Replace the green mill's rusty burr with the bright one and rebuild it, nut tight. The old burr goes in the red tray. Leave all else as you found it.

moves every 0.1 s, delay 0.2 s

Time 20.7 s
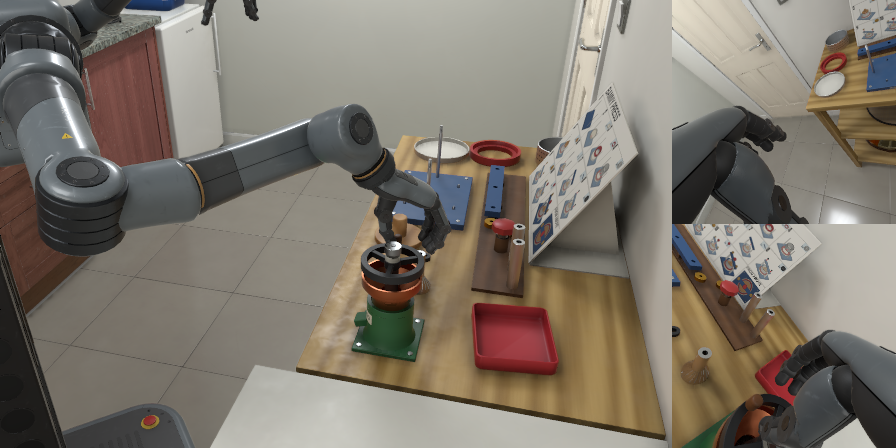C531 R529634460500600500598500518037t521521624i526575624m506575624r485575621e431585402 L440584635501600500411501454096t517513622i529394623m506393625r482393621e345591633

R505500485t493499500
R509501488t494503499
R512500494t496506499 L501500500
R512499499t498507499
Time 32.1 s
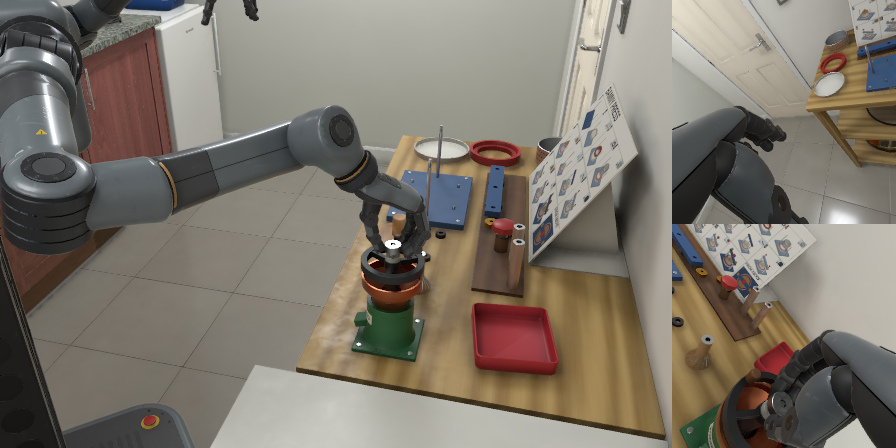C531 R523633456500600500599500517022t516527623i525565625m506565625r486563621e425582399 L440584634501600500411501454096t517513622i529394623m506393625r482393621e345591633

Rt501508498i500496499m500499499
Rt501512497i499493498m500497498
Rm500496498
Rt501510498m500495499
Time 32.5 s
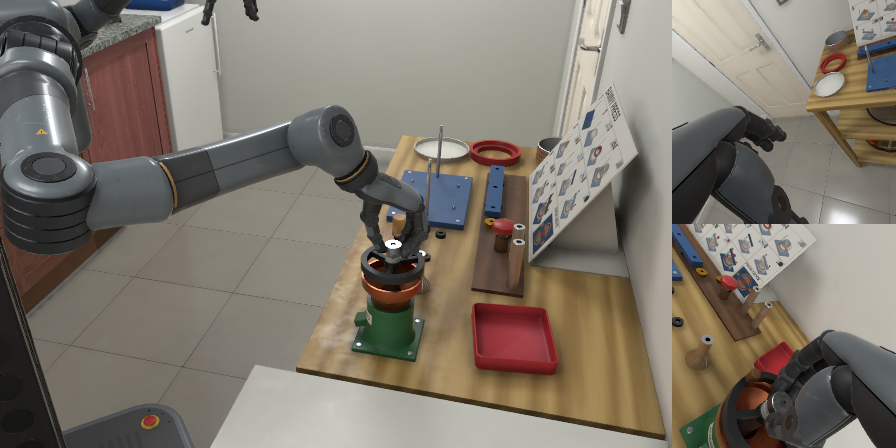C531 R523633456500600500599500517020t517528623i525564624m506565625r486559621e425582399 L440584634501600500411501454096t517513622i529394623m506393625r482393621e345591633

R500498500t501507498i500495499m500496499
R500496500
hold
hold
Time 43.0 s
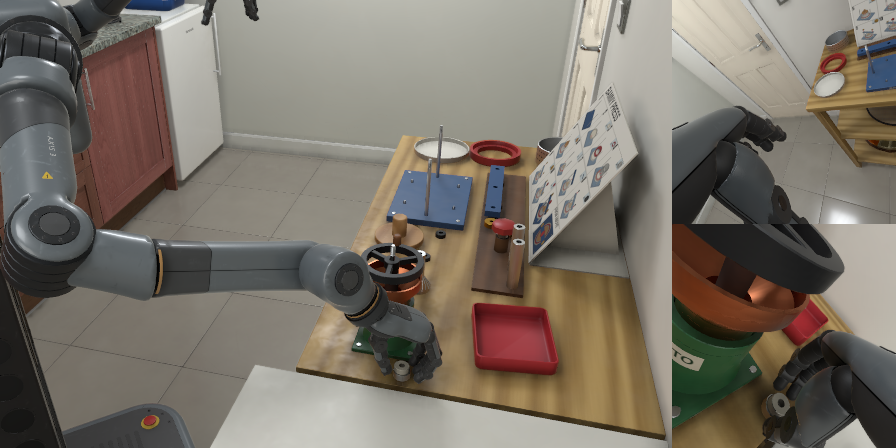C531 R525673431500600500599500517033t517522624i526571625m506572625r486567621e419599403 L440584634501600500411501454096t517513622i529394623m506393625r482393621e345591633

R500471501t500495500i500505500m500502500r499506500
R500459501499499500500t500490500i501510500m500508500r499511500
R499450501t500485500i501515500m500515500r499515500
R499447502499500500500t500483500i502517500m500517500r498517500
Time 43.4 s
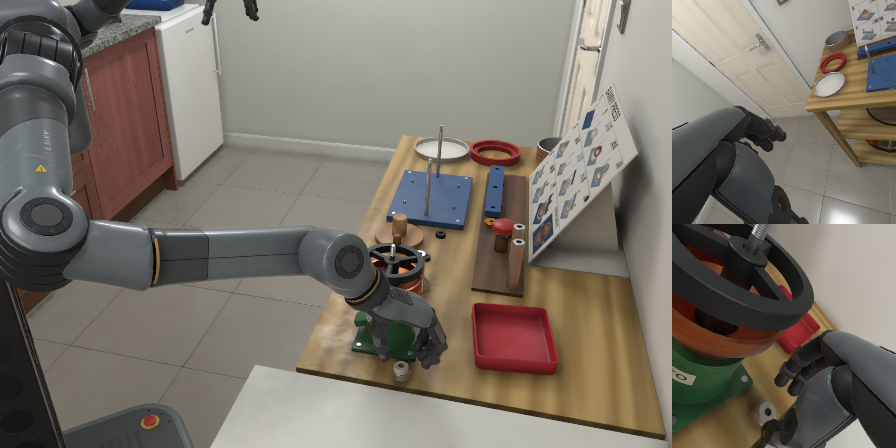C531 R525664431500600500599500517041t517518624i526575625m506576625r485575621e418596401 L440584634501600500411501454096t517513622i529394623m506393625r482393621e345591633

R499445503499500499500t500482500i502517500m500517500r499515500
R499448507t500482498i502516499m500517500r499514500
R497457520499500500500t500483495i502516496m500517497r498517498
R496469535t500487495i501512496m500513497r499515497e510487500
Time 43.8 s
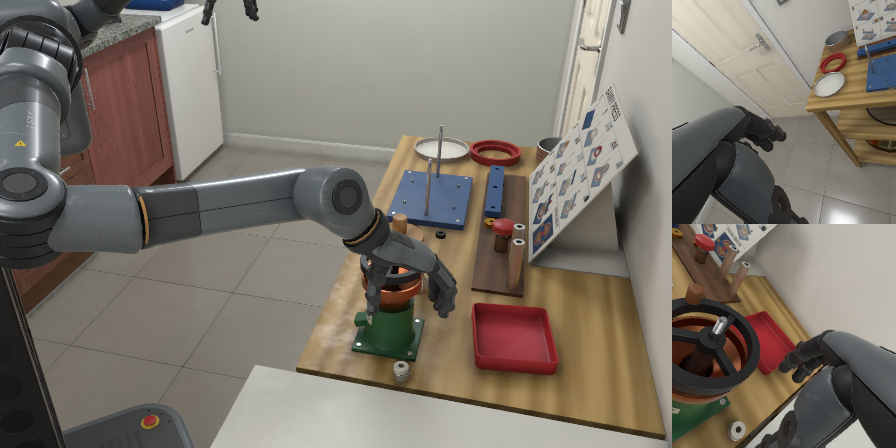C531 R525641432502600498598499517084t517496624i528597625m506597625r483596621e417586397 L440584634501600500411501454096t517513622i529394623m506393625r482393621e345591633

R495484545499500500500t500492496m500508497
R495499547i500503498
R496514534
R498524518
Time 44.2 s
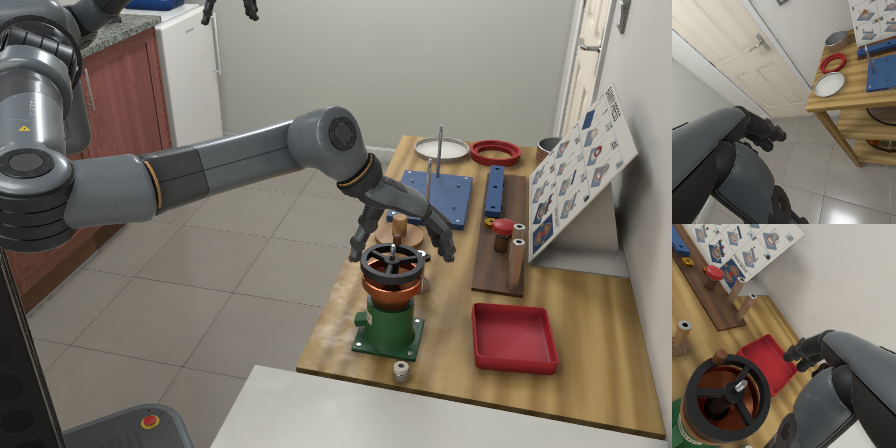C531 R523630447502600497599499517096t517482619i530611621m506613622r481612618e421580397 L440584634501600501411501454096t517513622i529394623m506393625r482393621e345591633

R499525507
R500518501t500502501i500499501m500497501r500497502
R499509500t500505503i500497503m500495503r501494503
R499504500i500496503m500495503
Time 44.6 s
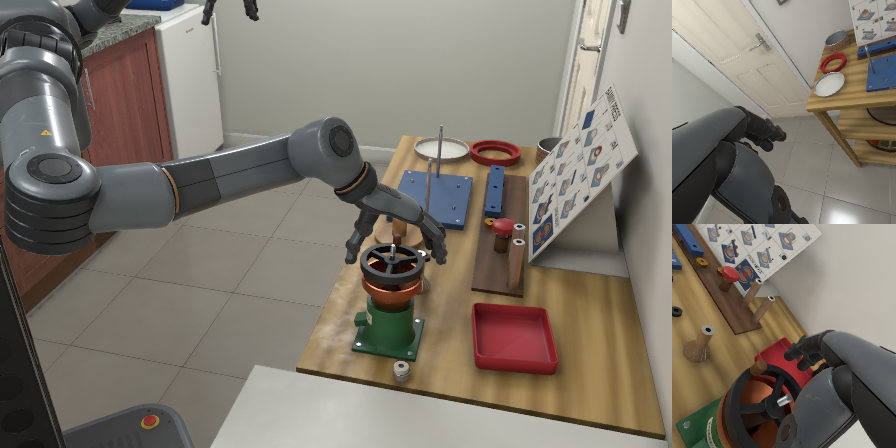C531 R523639455502600497598499517096t517481618i530612620m506613621r481613618e425583399 L440584634501600501411501454096t517513622i529394623m506393625r482393621e345591633

Rt500505502i499494503m500495502r501494501
Rt500506502i499493503m500494501r500495500
Ri499494502m500495500r500495500
Rt500502501i500496501m500495500r501494500
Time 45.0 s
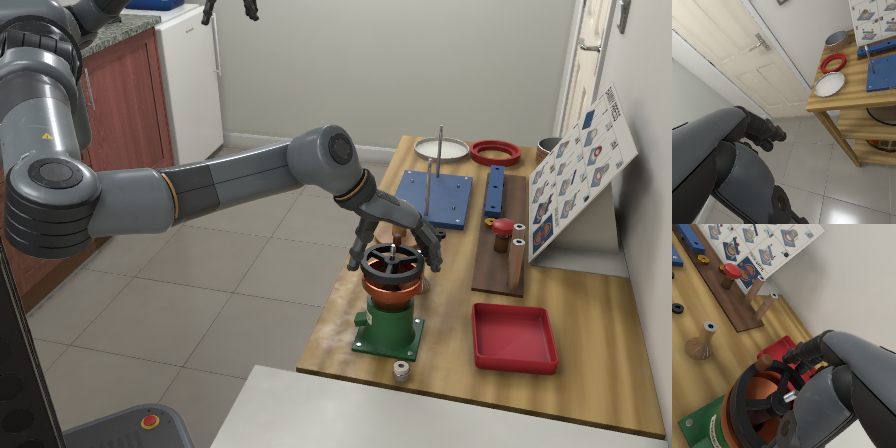C531 R523640455502600497598499517096t517487622i529607623m506607624r482605621e425584399 L440584634501600500411501454096t517513622i529394623m506393625r482393621e345591633

Rt500497499i500501500m500495500r501494500
Rm500495500r501494500
Rt500499500i500498501m500499500r500497500
Rt500511503i499491502m500497500
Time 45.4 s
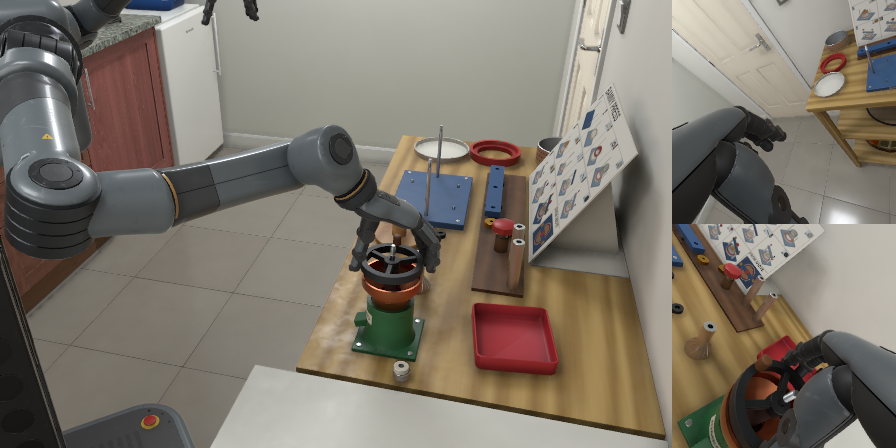C531 R523640455502600497598499517096t517487622i529604624m506601625r483598621e425584399 L440584634501600500411501454096t517513622i529394623m506393625r482393621e345591633

Rt500521505i499486503m500494501
Rt501527504i499483503m500491501
R500499500i499484503
R500495500t502527504i499482502m500489500r500497500
R501488500i499481502
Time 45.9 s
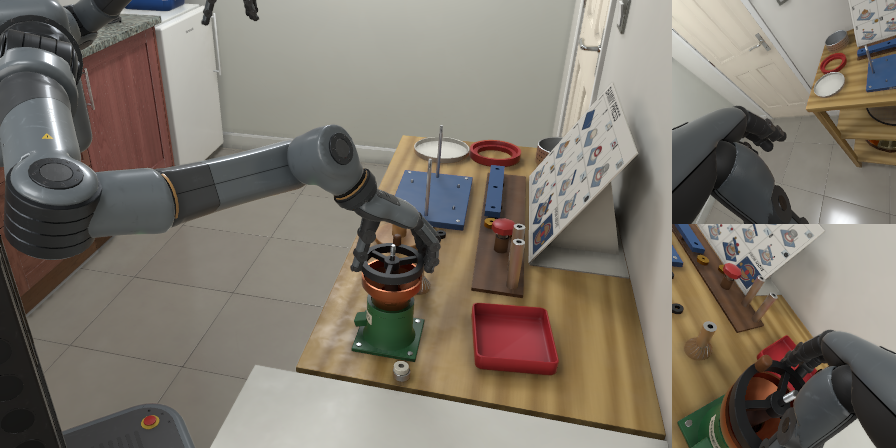C531 R523640455502600497598499517093t516491623i529601625m506600625r483596621e425584399 L440584634501600500411501454096t517513622i529394623m506393625r482393621e345591633

R500480501
R499474501i499483502
R498472500e500486497
R496473497e498488497
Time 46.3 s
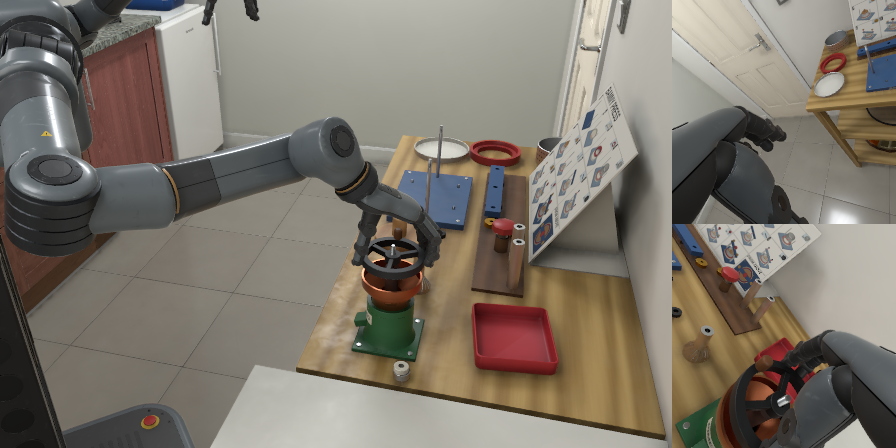C531 R523636455501600497598499517092t516491623i528600625m506599625r483593621e425583399 L440584634501600500411501454096t517513622i529394623m506393625r482393621e345591633

R486483488
R476493476
R469500467
R465501463
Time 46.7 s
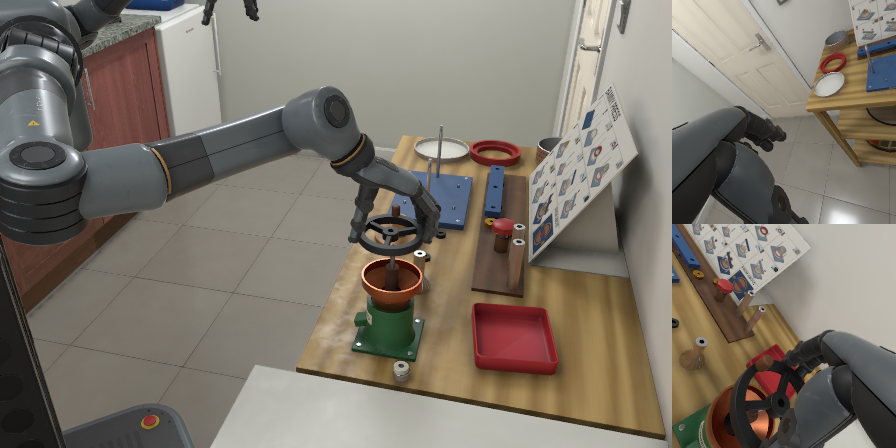C531 R521626453502600497598499517092t516491623i528600625m506599625r483593621e422579397 L440584635501600500411501454096t517513622i529394623m506393625r482393621e345591633

R463503462
R464504461
R465508462e449516506
R466513463e452525514
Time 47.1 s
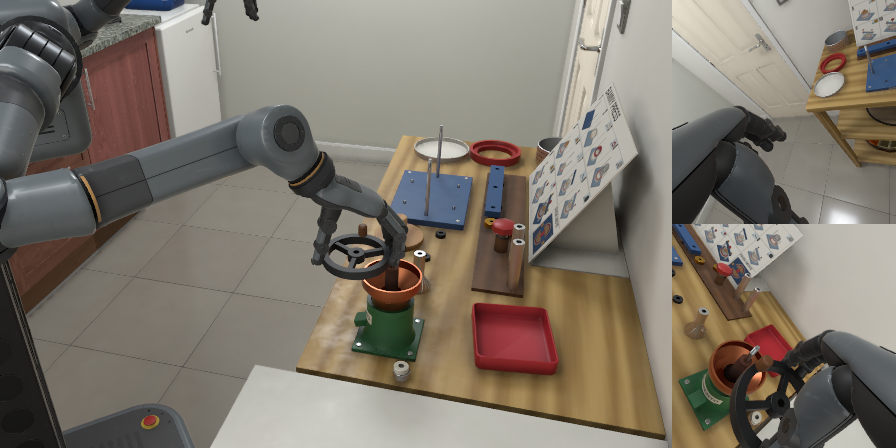C531 R506627437502600497599499517092t516491623i528600625m506599625r483593621e401586394 L440584634501600500411501454096t517513622i529394623m506393625r482393621e345591633

R470523466e457529519
R474532471e465530523
R482542480500500500500e475526521
R489548488
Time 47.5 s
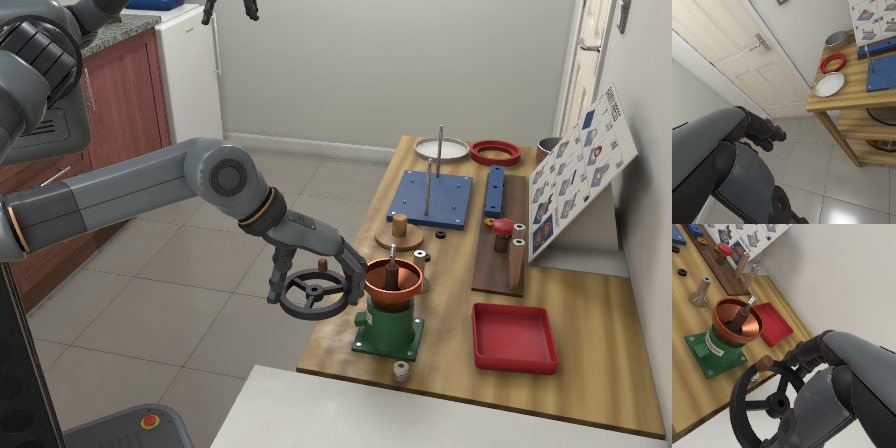C531 R491633421502600497599499517092t516491623i528600625m506599625r483593621e380595399 L440584634501600500411501454096t517513622i529394623m506393625r482393621e345591633

R495551494
R499551498
R501549500
R500544500
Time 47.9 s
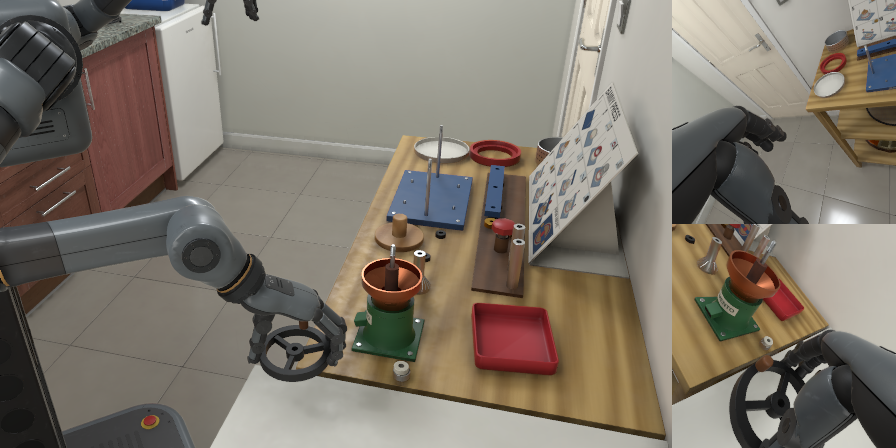C531 R485654415502600497598499517092t516491623i528600625m506599625r483593621e373604407 L440584634501600500411501454096t517513622i529394623m506393625r482393621e345591633

R500532500
R500521500
R500511501
R499506500
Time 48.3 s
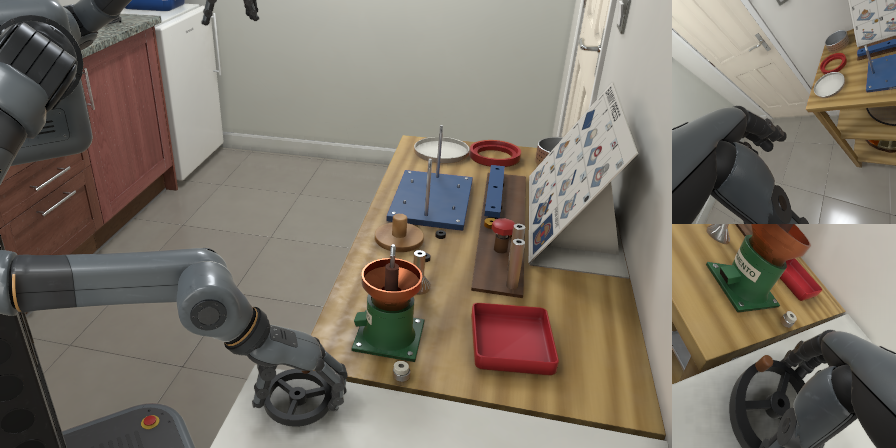C531 R485673415501600497598499518092t516491623i528600625m506599625r483593621e374610411 L440584634501600501411501454096t517513622i529394623m506393625r482393621e345591633

R499503500
Rt503527504i499483502m499490500
hold
hold
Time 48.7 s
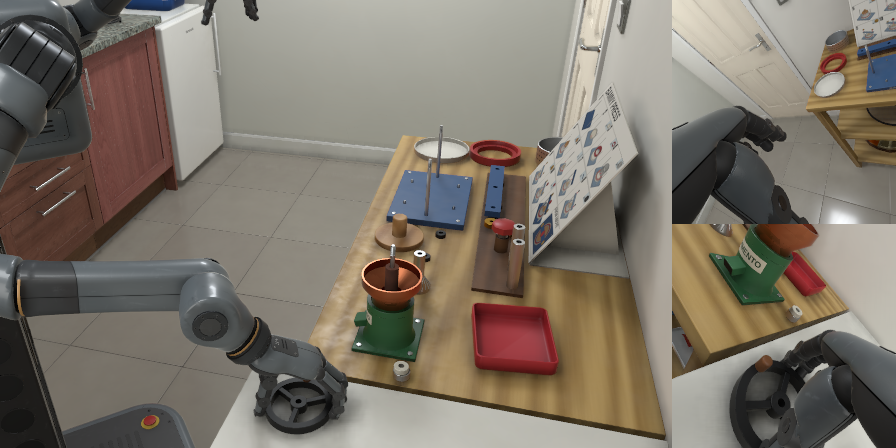C531 R485676415501600497598499518092t516490623i528600625m506599625r483593621e375612412 L440584634501600500411501454096t517513622i529394623m506393625r482393621e345591633

Rt502513503i499492501m500495500
Rt499500500i500500501m500500501
Rt499499500i500501500m500501500r500501500
Rt500499500i500501500m500502500r500502500
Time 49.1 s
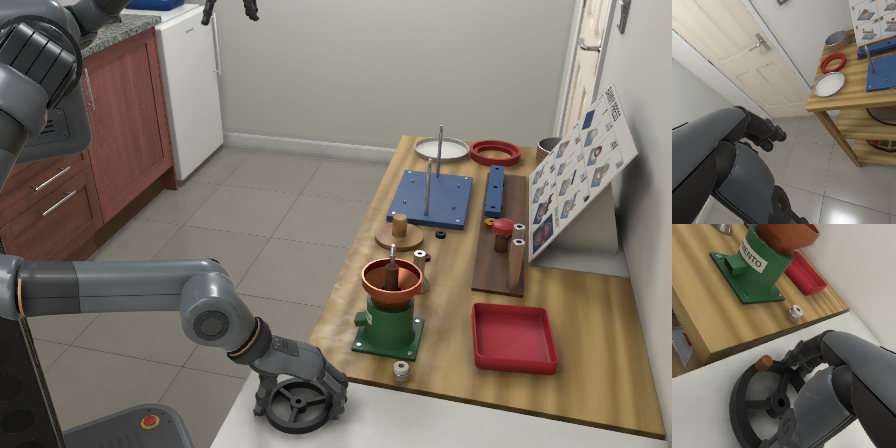C531 R485676415501600496598500518093t516490623i528600624m506599624r483593621e375612412 L440584634501600500411501454096t517513622i529394623m506393625r482393621e345591633

Rt500499500i500501500m500502500r500503500
Rt500499500i500502500m500503500r500504500
Rt501493497i501508497m500511498r499511500
R500500500t501490494i501510495m500515496r499515497
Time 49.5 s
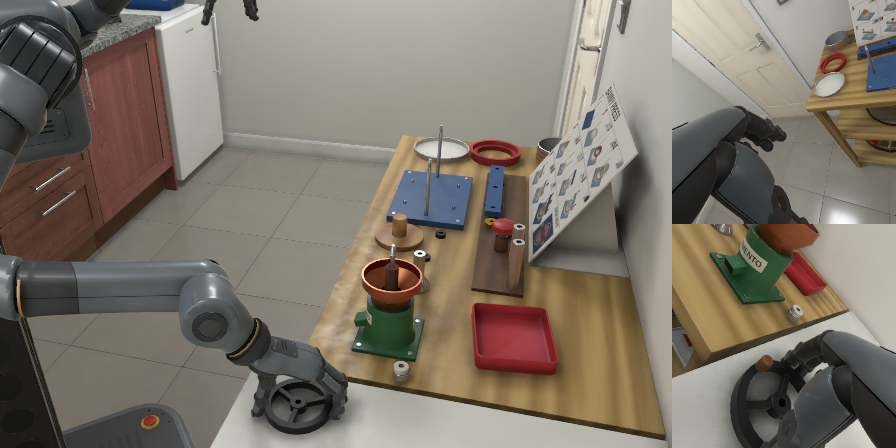C531 R485677415501600497598499518096t516487622i529604624m506601625r483595621e375612412 L440584634501600500411501454096t517513622i529394623m506393625r482393621e345591633

R500494500t501494496i501507496m500511496r499514497
R500485500t500500499m500503498
R500471500m500498500r500503499
R499459501501500501500
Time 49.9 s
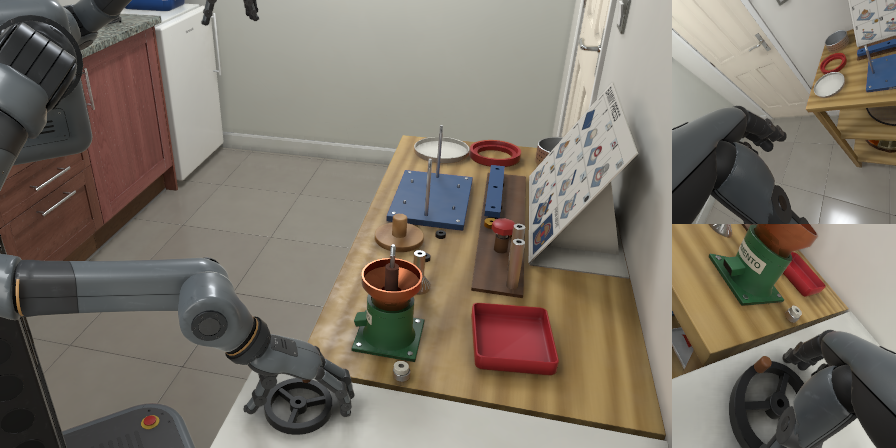C531 R485675415501600497598499517096t517479617i529609622m506615621r482611618e374611412 L440584634501600500411501454096t517513622i529394623m506393625r482393621e345591633

R499451502
R501448502501500501500
R505446506502500501500
R510449512
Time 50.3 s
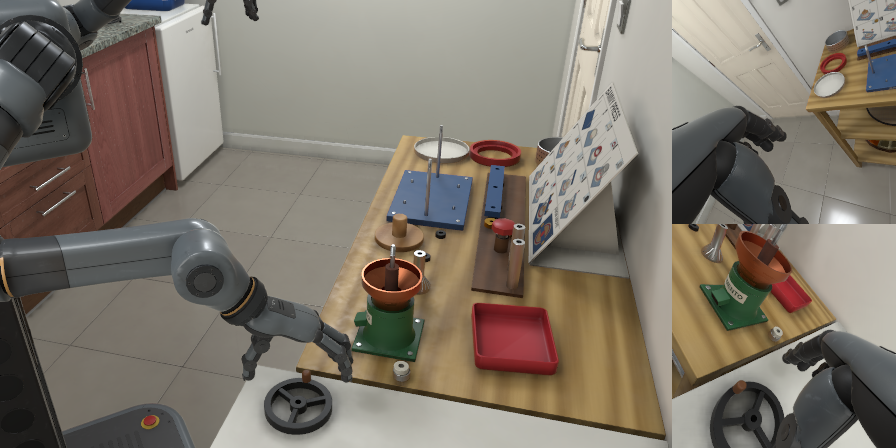C531 R485657415501600498599500517096t517481618i529609622m506613621r481613618e373606408 L440584634501600500411501454096t517513622i529394623m506393625r482393621e345591633

R518457520t500500501
R526466528
R532477534
R535487538500500501500
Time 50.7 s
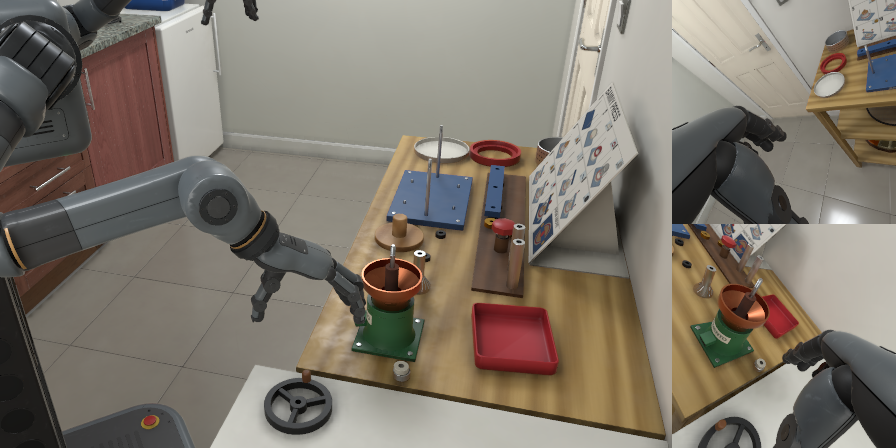C531 R491636422500600499599500517096t516481618i529609622m506613621r481613618e379601402 L440584634501600501411501454096t517513622i529394623m506393625r482393621e345591633

R536494539
R537498540
R536500539
R535503537
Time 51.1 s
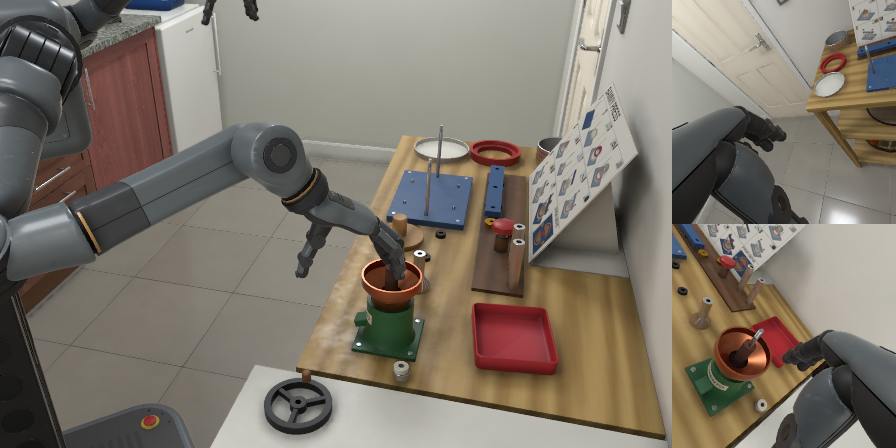C531 R507631438499600499599501517096t516481619i529609622m506613621r481613618e400601400 L440584634501600501411501454096t517513622i529394623m506393625r482393621e345591633

R528512531
R520521522
R511528512501500499500e508507507
R504531504
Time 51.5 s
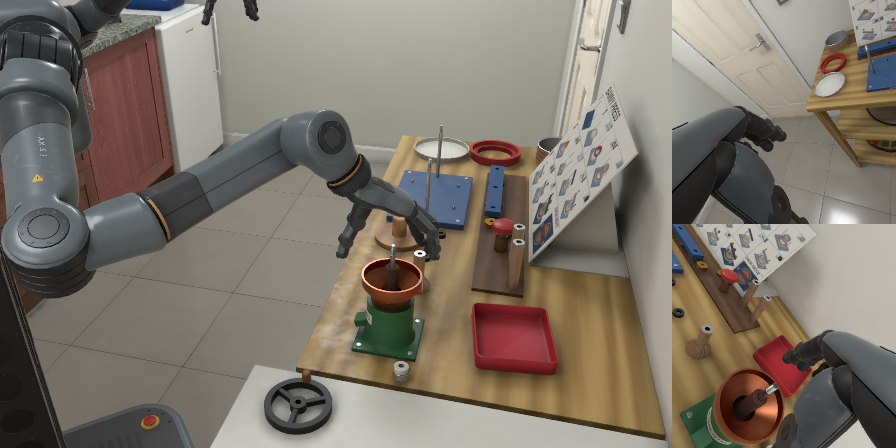C531 R520635453499600499599501517096t516481619i529609622m506613621r481613618e419600403 L440584634501600501411501454096t517513622i529394623m506393625r482393621e345591633

R500527501
R500518500t500505502i500496502m500497502r500497502
R500510500t500507503i499493502m500495502r501495503
Rm500495503r501495503
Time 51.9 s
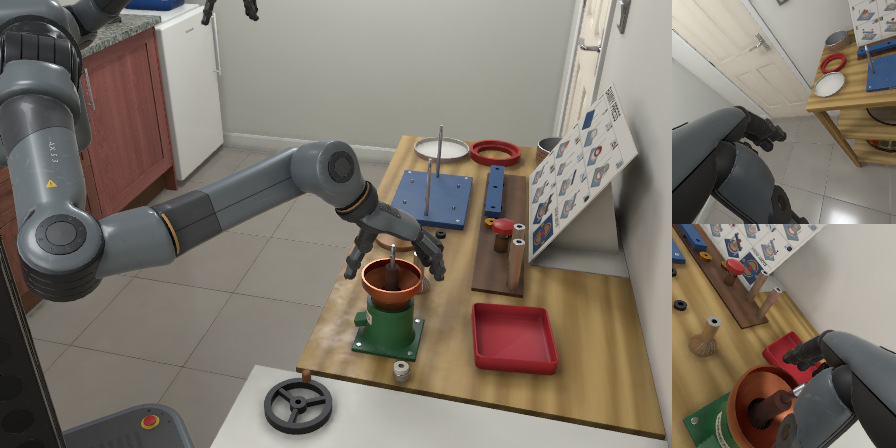C531 R522646455499600500599501517096t516481619i529609622m506613621r481613618e421604406 L440584634501600501411501454096t517513622i529394623m506393625r482393621e345591633

R500501500t500505502m500495502r501494502
Ri499494500m500496501r501494500
Rt500503501i499494500m500495500
Ri500499500m500495500r500496500
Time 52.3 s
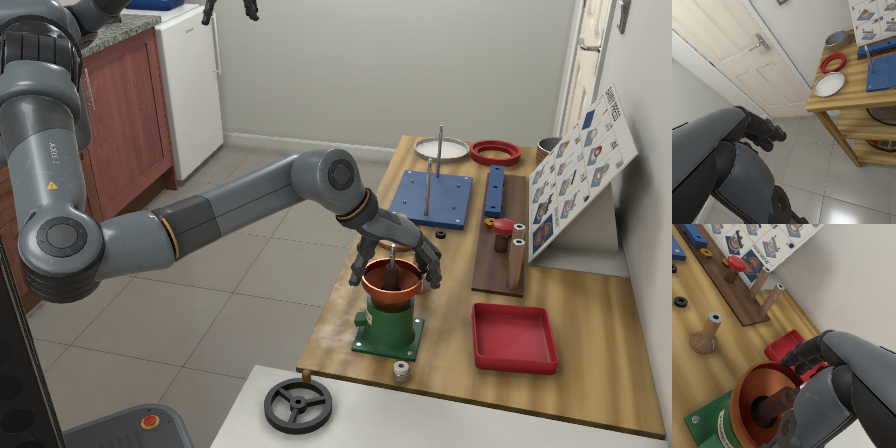C531 R523648455500600500599500517096t517488622i529601624m506607625r482606621e420605406 L440584634501600500411501454096t517513622i529394623m506393625r482393621e345591633

Rt500497499m500495500r501494500
Rm500495500
Rm500495500r500495500
Rm500495500r500495500
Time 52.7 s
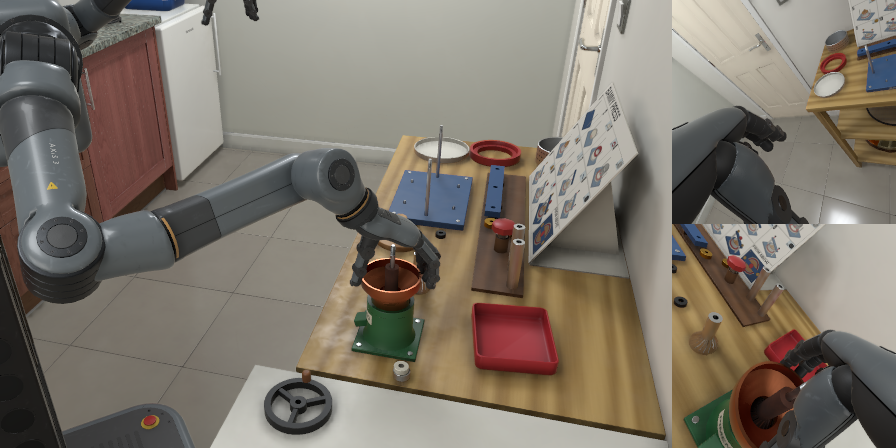C531 R523648455500600500599500517095t517488622i528600624m506600624r483598621e421605406 L440584634501600500411501454096t517513622i529394623m506393625r482393621e345591633

Rt500501500i500498500m500499500
Rt500507502i500495501m500499500
Rt500513503i499492501m500497500
Rt500515504i499490502m500496501
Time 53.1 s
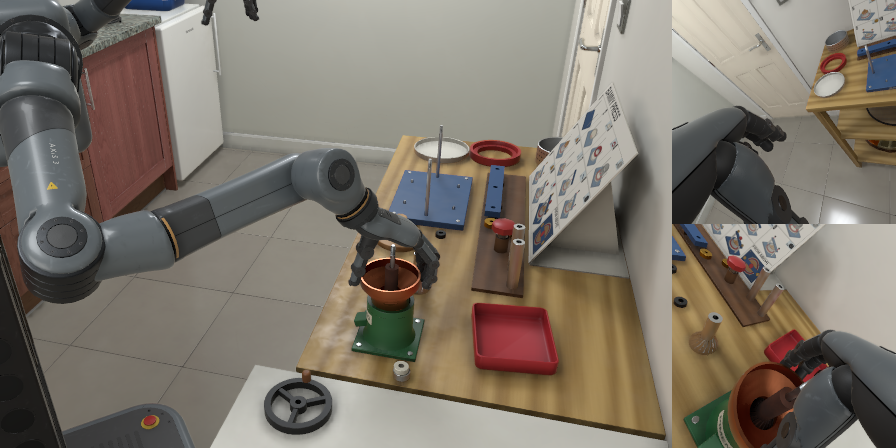C531 R523648455500600500599500517094t517487622i528598624m506597624r483593621e421605406 L440584634501600500411501454096t517513622i529394623m506393625r482393621e345591633

Rm500495500
Rt501517504i499486501m500491500r500495500
hold
R500501500t502518504i499488500
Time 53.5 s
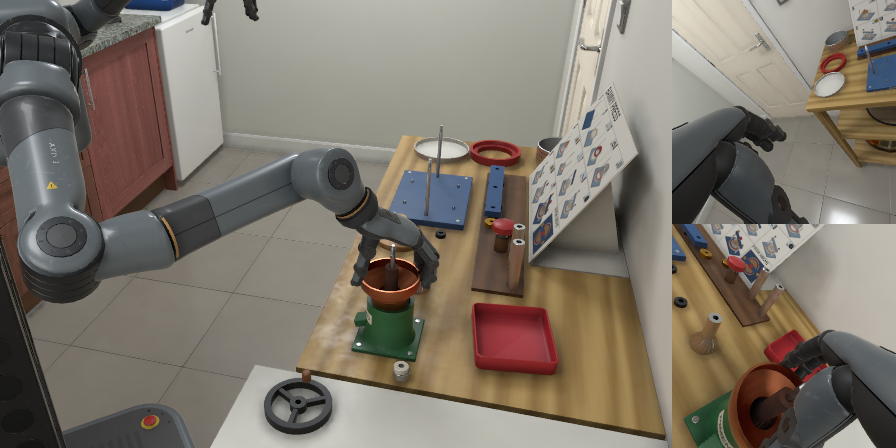C531 R523648455500600500599500517089t516491623i528597625m506596625r483593621e421605406 L440584634501600500411501454096t517513622i529394623m506393625r482393621e345591633

Rm500493500
hold
R500499500
R500494500
R499487500
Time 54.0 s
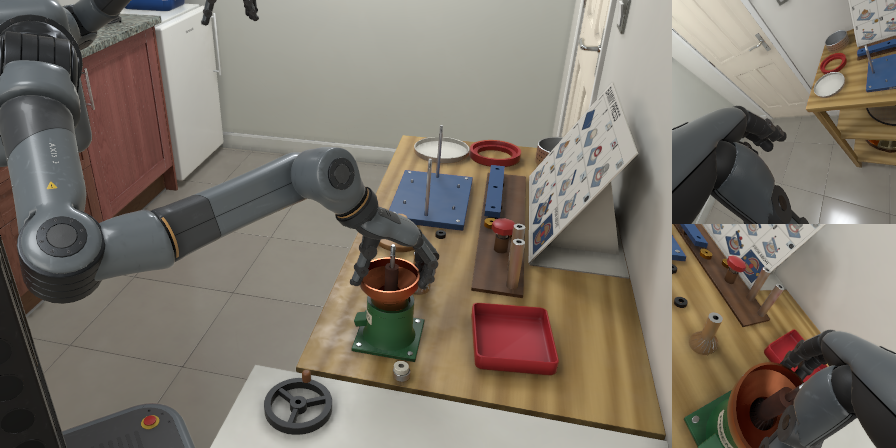C531 R523648455500600500599501517089t516490623i528595624m506595624r484588621e421605406 L440584634501600500411501454096t517513622i529394623m506393625r482393621e345591633

R499478500
R499468500
R500457500
R499451500
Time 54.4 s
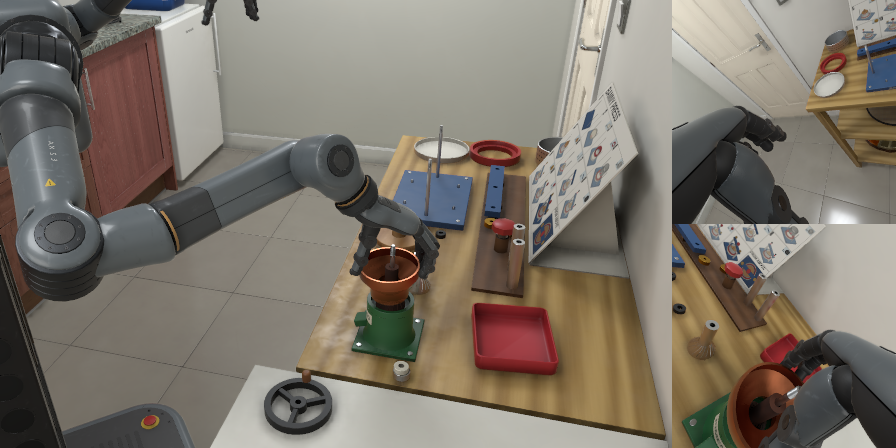C531 R522641455500600500599500517089t516490623i528595624m506595625r484588621e421603406 L440584634501600500411501454096t517513622i529394623m506393625r482393621e345591633

R499449498
R497456489
R494472471
R492489456
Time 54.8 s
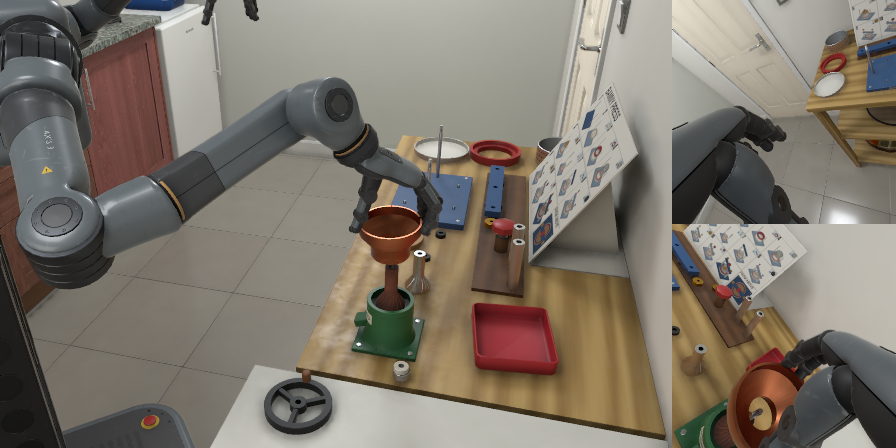C531 R522620454500600500599500517089t516490623i528595624m506595625r484588621e424597404 L440584634501600500411501454096t517513622i529394623m506393625r482393621e345591633

R491498450
R491502448
R491507450e475504495
R491515453e476505497
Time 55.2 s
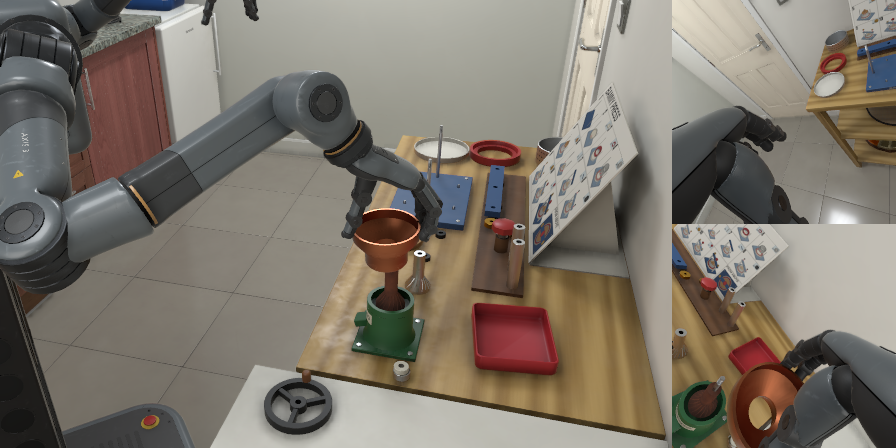C531 R519616435500600500599500517089t516490623i528595624m506595625r484588621e417597401 L440584634501600500411501454096t517513622i529394623m506393625r482393621e345591633

R493526460499500500500e479507500
R495536468
R497544477
R498549487
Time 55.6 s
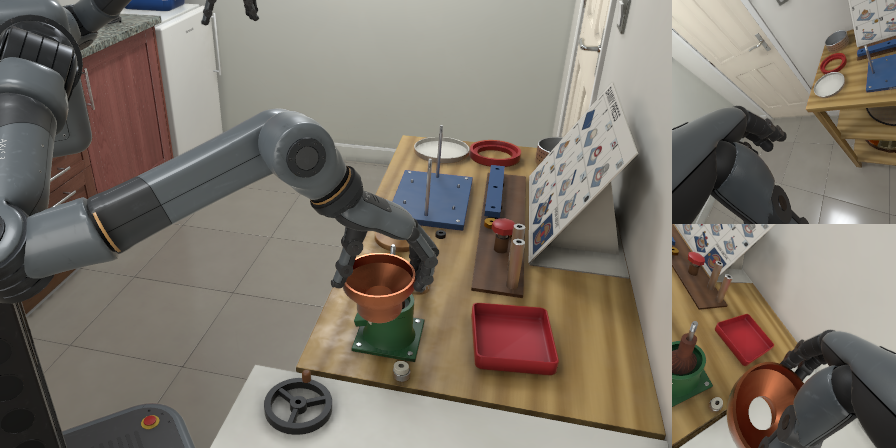C531 R515624416500600500599500517089t516490623i528595624m506595625r484588621e407600400 L440584634501600500411501454096t517513622i529394623m506393625r482393621e345591633

R500551495500500499500
R500551499
R500548501
R500542500
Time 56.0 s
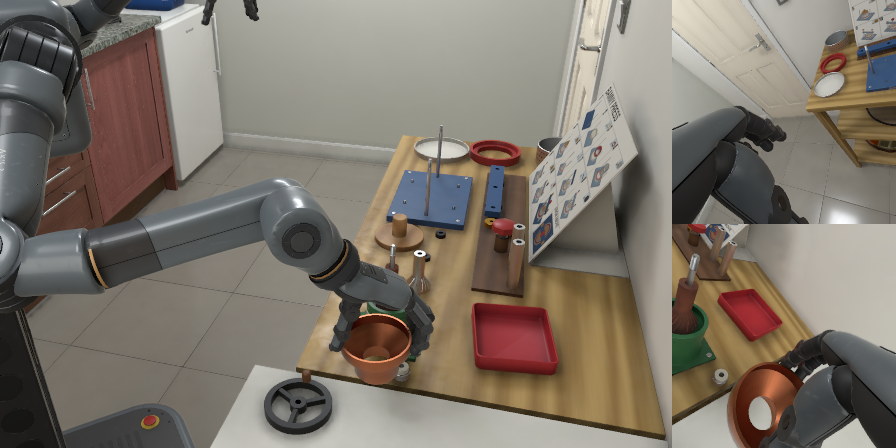C531 R514646411500600500598500517089t516490623i528595624m506595625r484588621e402606403 L440584634501600500411501454096t517513622i529394623m506393625r482393621e345591633

R500531500
R500521500
R500512500
R500506500
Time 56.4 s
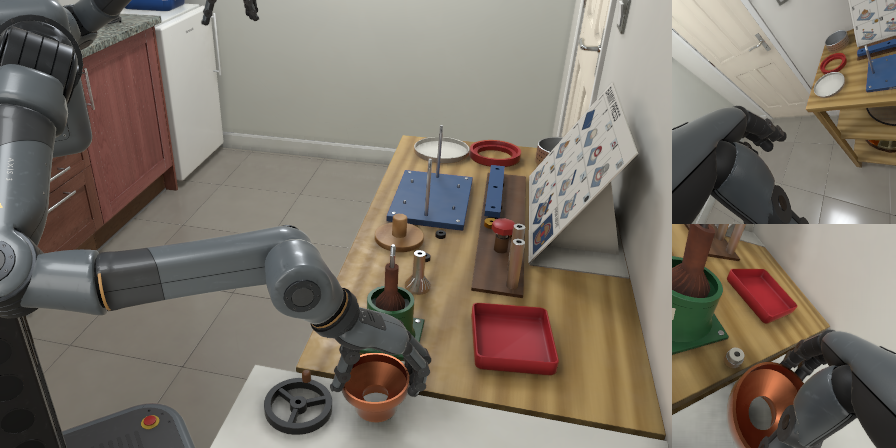C531 R514663412500600500598500518089t516490623i528595624m506595625r484588621e402611407 L440584634501600501411501454096t517513622i529394623m506393625r482393621e345591633

hold
hold
hold
Rt501515503i499490501m500495500
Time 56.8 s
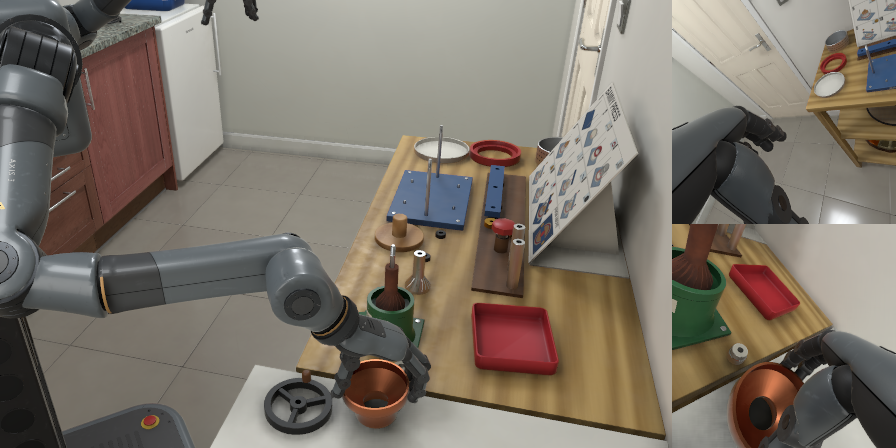C531 R514665412500600500598500518089t516490623i528595624m506595625r484588621e402612408 L440584634501600500411501454096t517513622i529394623m506393625r482393621e345591633

Rt500506502i500496501m500498500
Rt500499500i500501500m500501500
Ri500501500m500501500r500501500
Rt500499500i500502500m500502500r500503500
R500500500t500499499i500502500m500502500r500504500
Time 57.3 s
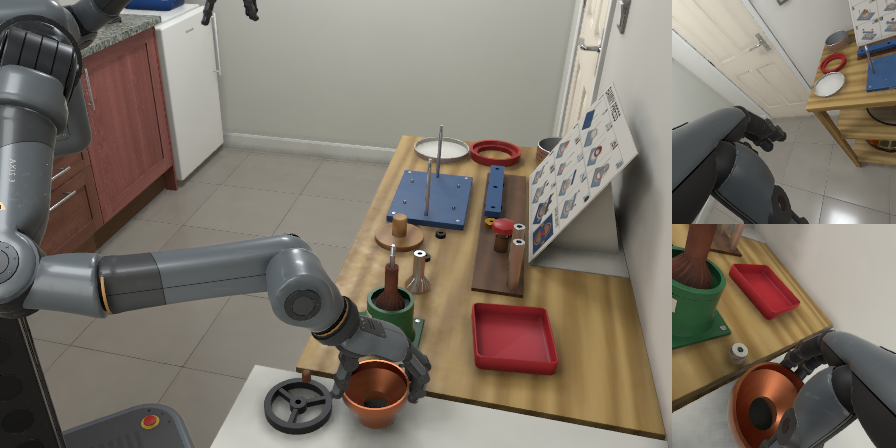C531 R514665412500600500598500518091t516489622i528596624m506596624r484588621e402612408 L440584634501600500411501454096t517513622i529394623m506393625r482393621e345591633

Rt500496498i500504500m500505500r499506500
R500498500t500491495i501512497m500513498r499515500
R500493500t501490495i501513496m500514497r498518497
R500485500t501499500i499493501m500495500r500495500
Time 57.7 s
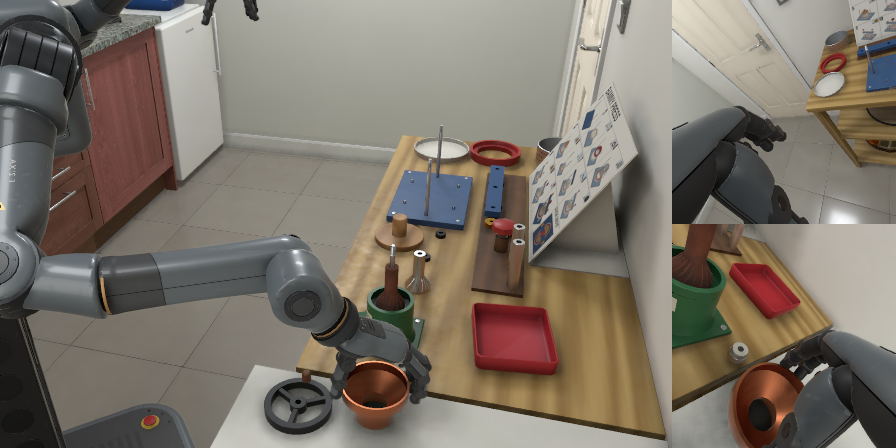C531 R514665412500600500598500518096t516487621i528600624m506599625r483592621e402612408 L440584634501600500411501454096t517513622i529394623m506393625r482393621e345591633

R499472501t500511505i499488503m500490502r501487500
R499459501i499491503m500491502r501485501
R499451502i500495501m500493501r501488500
R500449504t500508502i499491500m500489500r501487500
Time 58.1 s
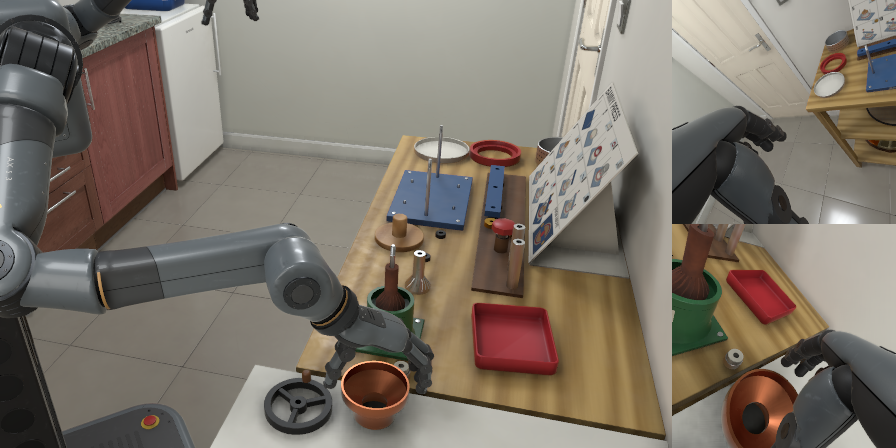C531 R514658412500600500598500517096t517483620i528600624m506601624r483595621e402610406 L440584634501600500411501454096t517513622i529394623m506393625r482393621e345591633

R502452515t500507501i499489500m500488500r501488500
R505458527t500508501i499490500m500488500r501488500
R507471540t500511500i499489500m500488500r500495500
R508483548500500501500t500510500i499489500m500488500r500496500
